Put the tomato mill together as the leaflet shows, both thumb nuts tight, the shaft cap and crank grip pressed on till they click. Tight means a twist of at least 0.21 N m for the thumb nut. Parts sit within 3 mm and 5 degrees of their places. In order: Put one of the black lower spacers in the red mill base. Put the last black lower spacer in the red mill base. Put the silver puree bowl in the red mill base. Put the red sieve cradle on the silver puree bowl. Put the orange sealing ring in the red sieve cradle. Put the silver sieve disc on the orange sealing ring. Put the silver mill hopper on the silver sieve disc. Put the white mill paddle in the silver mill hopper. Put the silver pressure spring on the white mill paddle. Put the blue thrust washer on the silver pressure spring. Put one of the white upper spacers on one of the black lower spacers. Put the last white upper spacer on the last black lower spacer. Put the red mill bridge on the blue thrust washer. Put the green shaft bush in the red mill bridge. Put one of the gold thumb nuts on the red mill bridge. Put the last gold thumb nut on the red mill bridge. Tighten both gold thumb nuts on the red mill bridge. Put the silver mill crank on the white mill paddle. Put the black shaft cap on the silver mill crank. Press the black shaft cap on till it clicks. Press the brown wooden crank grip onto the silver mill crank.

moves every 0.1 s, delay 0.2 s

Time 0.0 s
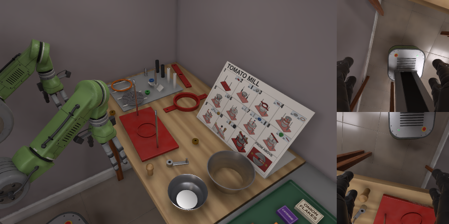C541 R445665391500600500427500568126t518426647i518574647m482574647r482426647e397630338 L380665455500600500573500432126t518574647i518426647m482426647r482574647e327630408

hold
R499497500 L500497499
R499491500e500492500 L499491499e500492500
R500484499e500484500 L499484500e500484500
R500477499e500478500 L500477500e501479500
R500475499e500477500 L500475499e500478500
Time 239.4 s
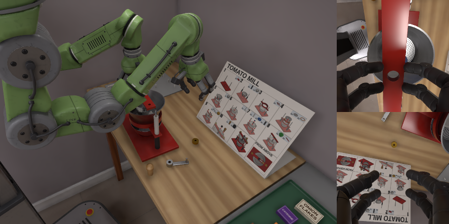C541 R523623426521595523427500568043t519470646i518530646m482530646r482470646e455605378 L469636447501600501589498546028t518523630i518479630m482479630r482522630e395598435

L504501503e505500502
L500502501
L498503500
L498504500
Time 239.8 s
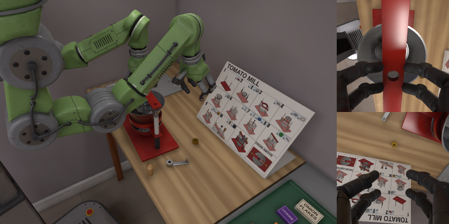C541 R524624426521595523427500568043t519470646i518530646m482530646r482470646e455605378 L473638448501600501589499546028t518523630i518479630m482479630r482522630e399598436

L499504500
L499504500
L499504500
L498504500
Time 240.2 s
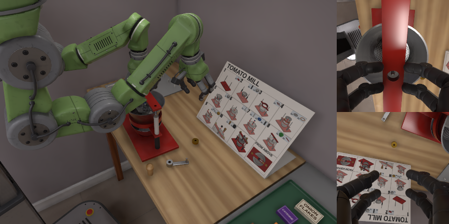C541 R524623426521595523427500568043t519470646i518530646m482530646r482470646e455605378 L473640448501600501589498546028t518523630i518479630m482479630r482522630e399599436

L498504500
L498504500
L498504499
L498504499
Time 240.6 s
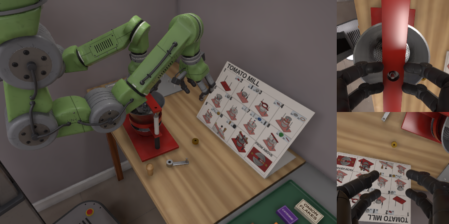C541 R524624426521595523427500568043t519470646i518530646m482530646r482470646e455605378 L473642449501600501589498546028t518523630i518479630m482479630r482522630e399601436

L498504500
hold
hold
hold
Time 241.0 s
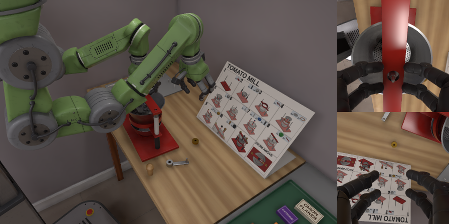C541 R524624426521595523427500568043t519470646i518530646m482530646r482470646e455605378 L473644448501600501589498546028t518523630i518479630m482479630r482522630e399602436

L498501500
L498504500
L498506500
L499505499
L499504499
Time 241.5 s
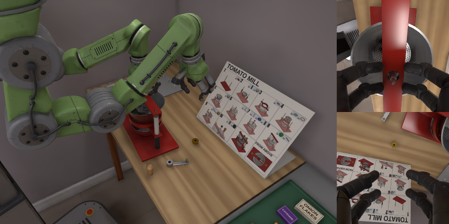C541 R524623426521595523427500568043t519470646i518530646m482530646r482470646e455605378 L473646449501600501589498546028t518523630i518479630m482479630r482522630e398603436

L499503500
L498501500
L499501499t500492497r500482489
hold
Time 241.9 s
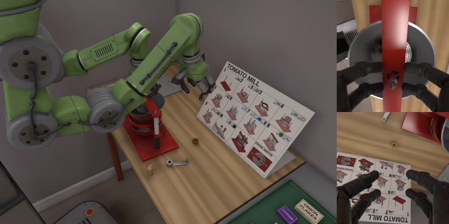C541 R524623426521595523427500568043t519470646i518530646m482530646r482470646e455605378 L473648448502600501589498546028t518523630i518479630m482479630r482522630e398604436

L499501500
L499502501
hold
L498502501
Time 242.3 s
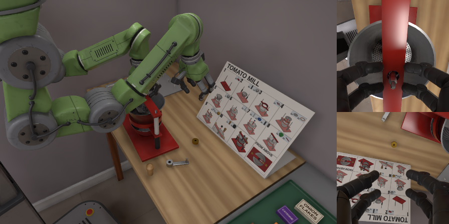C541 R523623426521595523427500568043t519470646i518530646m482530646r482470646e455605378 L473648448502600501589498546028t518523630i518479630m482479630r482522630e399604436

L497502501
L496502501
L497499499
L498499498
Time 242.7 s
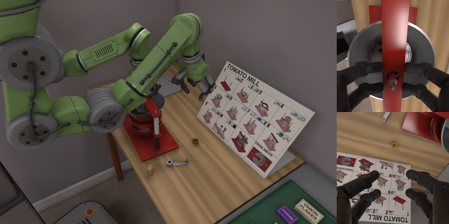C541 R524624425521595523427500568043t519470646i518530646m482530646r482470646e455605378 L473648449501600501589498546028t518523630i518479630m482479630r482522630e398604436

hold
L499499498
hold
L499500499
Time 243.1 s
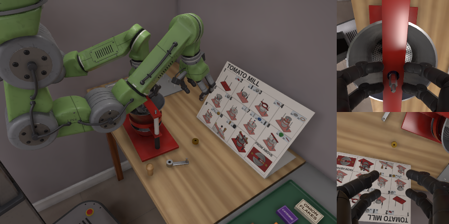C541 R524624426521595523427500568043t519470646i518530646m482530646r482470646e455605378 L473649448502600501589498546028t518523630i518479630m482479630r482522630e398605436

L499502500
L498503500
L498503500
hold
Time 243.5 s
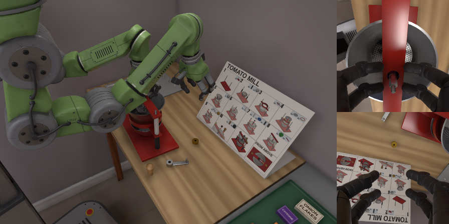C541 R524623426521595523427500568043t519470646i518530646m482530646r482470646e455605378 L473649448501600501589498546028t518523630i518479630m482479630r482522630e398605436

hold
L498501500t500494497i500511494m500511494r500486492
Lt500498499i500504499m500504499r500495498
Lt500501500i500499500m500499500r500501500
hold
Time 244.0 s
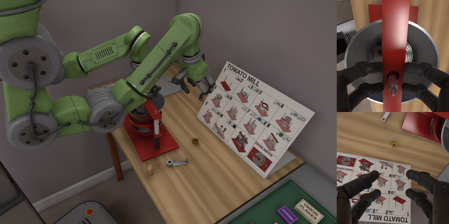C541 R524623426521595523427500568043t519470646i518530646m482530646r482470646e455605378 L473650448502600501589498546028t518523630i518479630m482479630r482522630e398605436

Lt500502500i500497500m500497500r500502500
Lt500503500i500497500m500497500r500503500
Lt500506500i500493500m500494500r500507500
Lt500508501i500492501m500492501r500509501
Lt500505501r500506501
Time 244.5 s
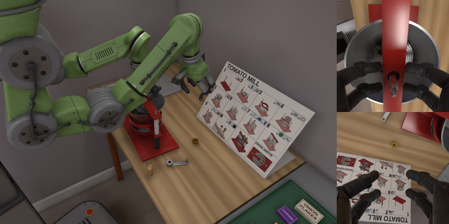C541 R524624426521595523427500568043t519470646i518530646m482530646r482470646e455605378 L473651448501600501589498546033t518526630i518476630m482476630r482525630e398606436

Lt500502500
L499497500
L499484502
L499471505500499500500
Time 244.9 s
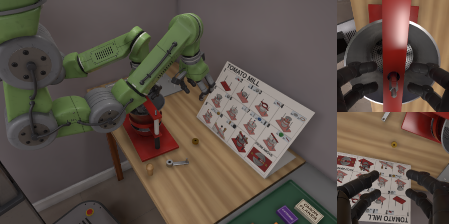C541 R524623426521595523427500568043t519470646i518530646m482530646r482470646e455605378 L473651448502600501589498546047t518532631i518469631m482469631r482532631e398606436

L498466516500495500500
L497469530500491500500
L497483542500487500500
L497499549500484501500
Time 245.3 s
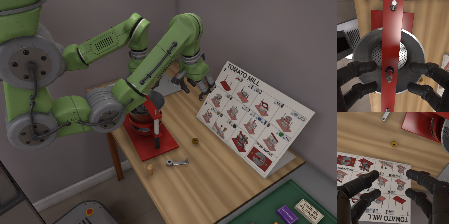C541 R524623425521595523427500568043t519470646i518530646m482530646r482470646e455605378 L473639453502600501586498551047t518532630i518469631m482469631r482532631e399600437

L497509552500483501500
L497511551500484500500
L497515549500484499500
L496520546500485499500
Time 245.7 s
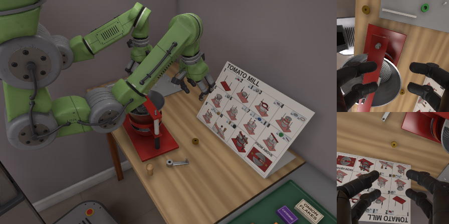C541 R524623426521595523427500568043t519470646i518530646m482530646r482470646e455605378 L472639474500600501572499569047t518532630i518469631m482469631r482532631e402597446

L496529541500487500500
L497536535501489500500
L498543526501491499500
L498547518501493499500
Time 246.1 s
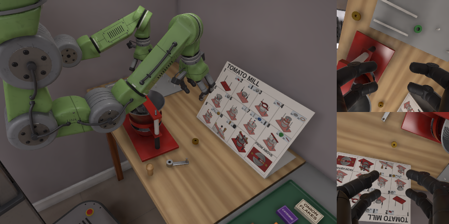C541 R524623426521595523427500568043t519470646i518530646m482530646r482470646e455605378 L471650493499600499557501582047t518532630i518469631m482469631r482532631e405601455

L498550512501496499500
L499549508501498498500
L499542505501498498500
L499531503501498499500
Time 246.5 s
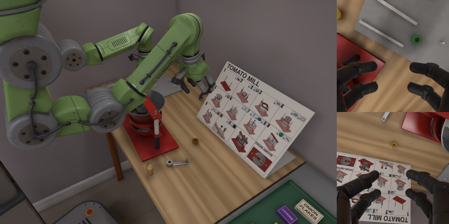C541 R524623426521595523427500568043t519470646i518530646m482530646r482470646e455605378 L471670501499600500549501587047t518532630i518469631m482469631r482532631e406607460

L499517501
hold
hold
hold
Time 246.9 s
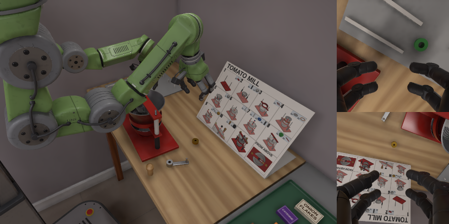C541 R524624426521595523427500568043t519470646i518530646m482530646r482470646e455605378 L471681502500600500547500588047t518532630i518469631m482469631r482532631e406610461

hold
hold
B503503500
B512510500
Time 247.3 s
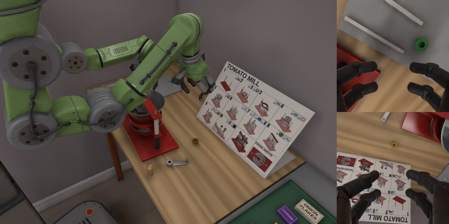C541 R524623426521595523427500568043t519470646i518530646m482530646r482470646e455605378 L471681502500600500547500588047t518532630i518469631m482469631r482532631e406611460

B523518500
B530522500
B528521500
B519515500
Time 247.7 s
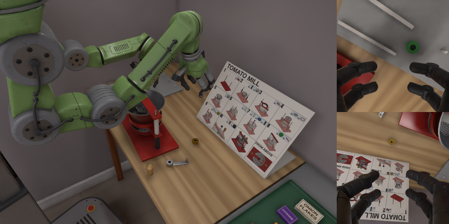C541 R524623432521595524427499568043t519470646i518530646m482530646r482470646e455605384 L472680509500600501547499588047t518532630i518469631m482469631r482532631e407610467

hold
hold
hold
hold
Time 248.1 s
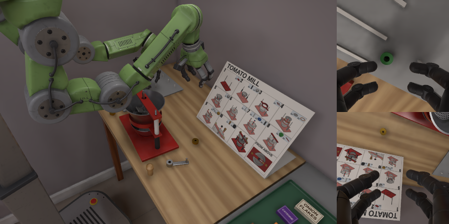C541 R525624446521595522427501568043t519470646i518530646m482530646r482470646e456605394 L473683522500600499547501588047t518532630i518469631m482469631r482532631e407611477

hold
hold
hold
hold
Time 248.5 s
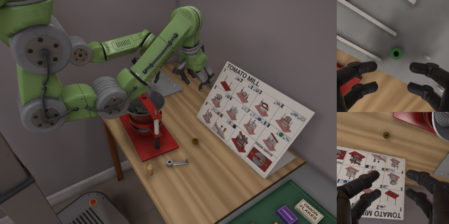C541 R525623440521595523427499568043t519470646i518530646m482530646r482470646e456605393 L473681517500600501547499588047t518532630i518469631m482469631r482532631e407611476

hold
hold
R498498496 L498503494t500499500i500502500m500502500r500498500
L499510494i500503499m500503499r500498499
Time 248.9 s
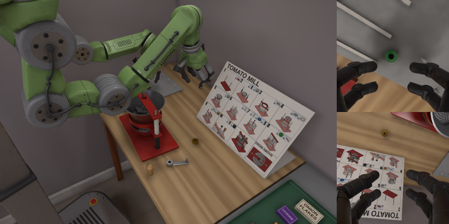C541 R525624443521595523427500568043t519470646i518530646m482530646r482470646e456605394 L473681519500600500547500588047t518532630i518469631m482469631r482532631e407611477

L500510497t500495499i500509497m500509497r500491497
Lt500499500i500502500m500502500r500497500
Lt500499500i500498501m500499501r500500501
hold
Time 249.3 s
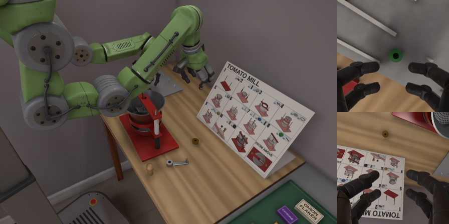C541 R525623442521595523427500568043t519470646i518530646m482530646r482470646e456605394 L473684517500600501547500588038t518529630i518474629m482474629r482527629e407611476

hold
L498498499
hold
L499498500
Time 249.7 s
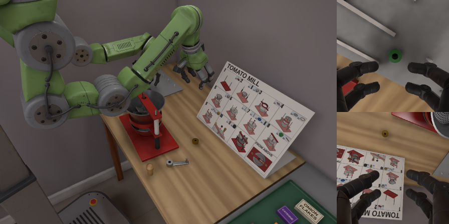C541 R525623442521595523427500568043t519470646i518530646m482530646r482470646e456605394 L473684517500600500547500588042t518529630i518471630m482472630r482528631e407612476

hold
hold
hold
hold
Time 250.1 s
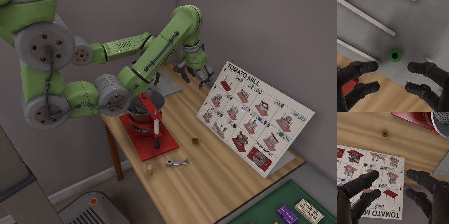C541 R525624442521595523427500568043t519470646i518530646m482530646r482470646e456605394 L473684517500600500547500588042t518529630i518471630m482472630r482528631e407612476

L498509502
L498519504499499500500
L498521503
L499516502
L499512500
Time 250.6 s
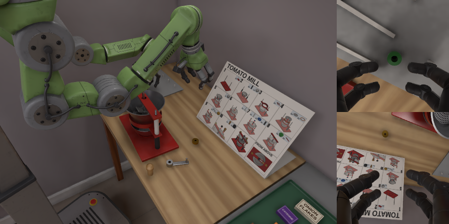C541 R525623442521595523427500568043t519470646i518530646m482530646r482470646e456605394 L472688518500600500547500588042t518529630i518471630m482472630r482528631e408611477

L499507499
hold
hold
hold
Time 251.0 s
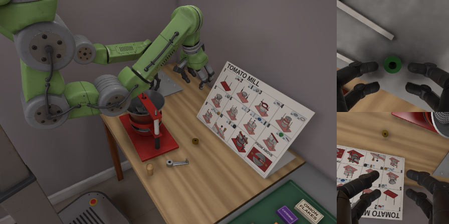C541 R525624442521595523427500568043t519470646i518530646m482530646r482470646e456605394 L473694518500600499547501589042t518529630i518471630m482472630r482528631e410611478

hold
hold
hold
L499500500
hold
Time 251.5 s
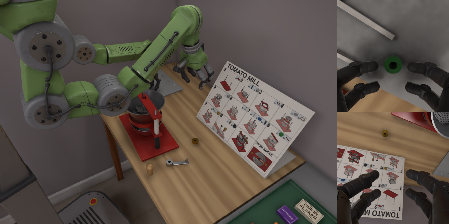C541 R525623442521595523427500568043t519470646i518530646m482530646r482470646e456605394 L473694518500600500546500589042t518529630i518471630m482472630r482528631e410611478

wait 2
Lt500494500i500505500m500505500r500494500
Lt500489500i500511500m500511500r500489500
Lt500489500i500512500m500512500r500488500
Lt500492500i500512500m500512500r500488500
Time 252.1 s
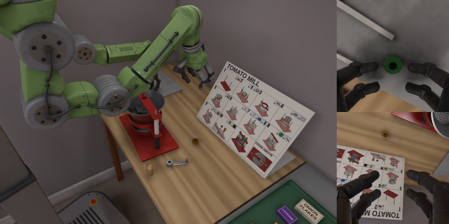C541 R525623442521595523427500568043t519470646i518530646m482530646r482470646e456605394 L473694518500600500546500589040t518528630i518472631m482472630r482527631e410611478

L498499500t500500501i500504500m500505500r500495500
Lt500507500i500500499m500505500r500495500
Lt500503499i500504498m500502499r500498499
Lt500498498i500506497m500504498r500495497
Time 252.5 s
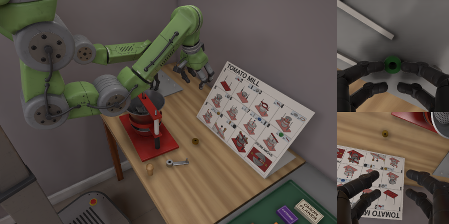C541 R525623442521595523427500568043t519470646i518530646m482530646r482470646e456605394 L473694518500600500546500589022t518519631i518480632m482486631r482514631e410611478

Lt500494498i500510497m500506497r500493497
Li500508498m500505498r500495498
Lt500495499r500496499
L499498499t500494498i500508497m500502499
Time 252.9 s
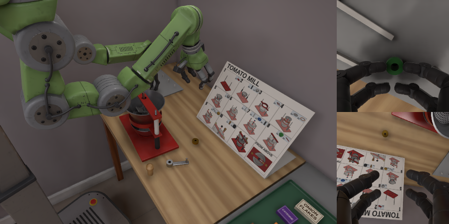C541 R525624442521595523427500568043t519470646i518530646m482530646r482470646e456605394 L473694518500600500546500589022t518521630i518483630m482490629r482509629e410611478

L499494499i500509496m500503499r500497499
L499488499t500493496i500510495
L498482498m500504498r500496498
L499476491500497500500t500492496i500512494m500504498
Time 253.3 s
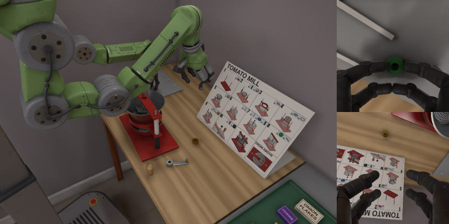C541 R525623442521595523427500568043t519470646i518530646m482530646r482470646e456605394 L473693518500600500547500589021t518521631i518484631m482493628r482506628e410611478

L501469480500493500500
L502463471500490500500
L503460466500488501500
L504458465499487501500
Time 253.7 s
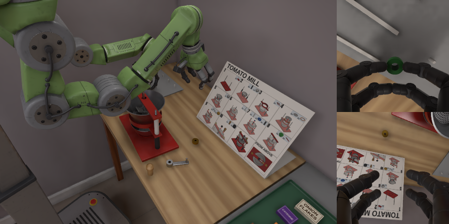C541 R525624442521595523427500568043t519470646i518530646m482530646r482470646e456605394 L473683515501600500542500591021t518521631i518484631m482493628r482506628e407613475

L504457466499487501500
L503458465499486501500
L504460462499485501500
L504463458499485501500
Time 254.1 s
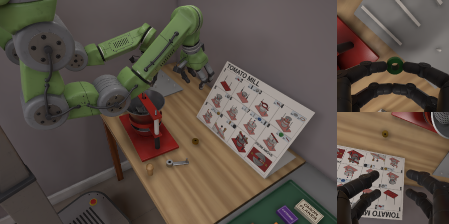C541 R525623442521595523427500568043t519470646i518530646m482530646r482470646e456605394 L475666500501600500525499597021t518521631i518484631m482493628r482506628e405612467

L504466455499484501500
L505468454499483500500
L505470453499482500500
L505470453499482501500
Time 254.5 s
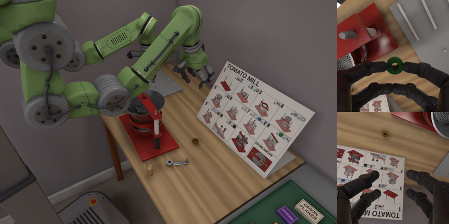C541 R525623442521595523427500568043t519470646i518530646m482530646r482470646e456605394 L477650483501600500503500600021t518521631i518484631m482493628r482506628e406608460

L505471453499483501500
L504475457499484501500
L503481464499486500500
L502489474499490500500
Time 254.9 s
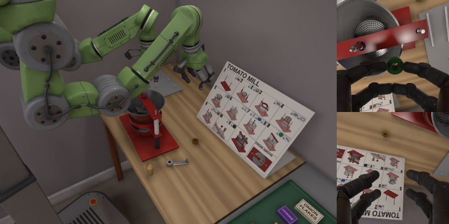C541 R525623442521595523427500568043t519470646i518530646m482530646r482470646e456605394 L480638464501600500477500597021t518521631i518484631m482493628r482506628e408602453

L500498486499495500500
L499502495500498500500i500510495r500497498
Lt500495497i500507497m500500501r500501500
Li500506497
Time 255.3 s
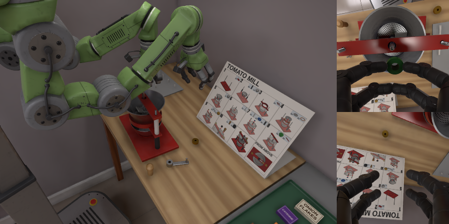C541 R525623442521595523427500568043t519470646i518530646m482530646r482470646e456605394 L481633452501600500462501593021t518521631i518484631m482493628r482506628e409599448

L498499500499500500500m500499500
L498499499
Lt500496498
L496500498
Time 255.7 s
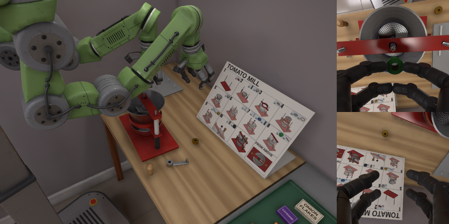C541 R525624442521595523427500568043t519470646i518530646m482530646r482470646e456605394 L481633452500600499462501592021t518521631i518484631m482493629r482507628e409599448

L492500496501500500500
L489501495502500500500
L489502495
L492503496501501500500e494500497
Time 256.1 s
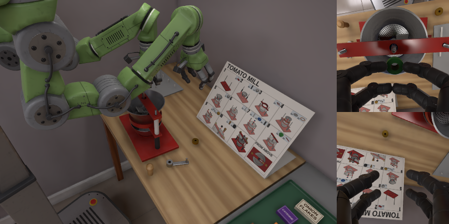C541 R525624442521595523427500568043t519470646i518530646m482530646r482470646e456605394 L480634451500600500462500592021t518521631i518484631m482492628r482507628e408599448

Re500500500 L494503497e495498498
L496503498501500500500e497499499
L498504499e499501500
Re501501501 L499504500e500501500
